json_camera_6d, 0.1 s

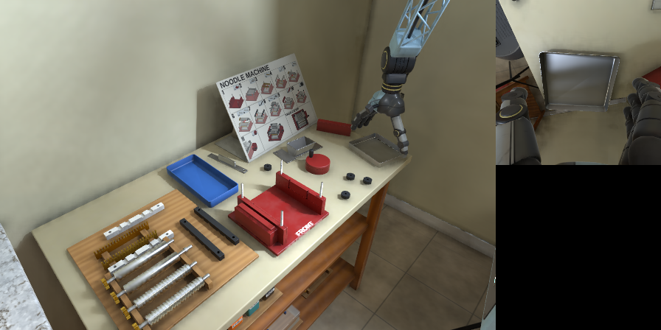R 475 -103 1194, 3 81 59, -47 -50 72, 152, tips 0 -104 169, 30 102 171, 0 102 171, -30 102 171. Base. Camera 697, -3 -81 -59
{"arm": {"position": [0.475, -0.103, 1.194], "rotation": [-0.882, 0.301, -0.363, -0.470, -0.505, 0.724], "gripper": 0.152, "thumb": [0.000, -0.104, 0.169], "index": [0.030, 0.102, 0.171], "middle": [0.000, 0.102, 0.171], "ring": [-0.030, 0.102, 0.171]}, "base": [0.000, 0.000, 0.000]}

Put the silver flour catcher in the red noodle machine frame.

{"arm": {"position": [0.476, -0.100, 1.196], "rotation": [-0.882, 0.301, -0.363, -0.471, -0.505, 0.723], "gripper": 0.152, "thumb": [0.000, -0.104, 0.169], "index": [0.030, 0.102, 0.172], "middle": [0.000, 0.102, 0.172], "ring": [-0.030, 0.102, 0.172]}, "base": [0.000, 0.000, 0.000]}
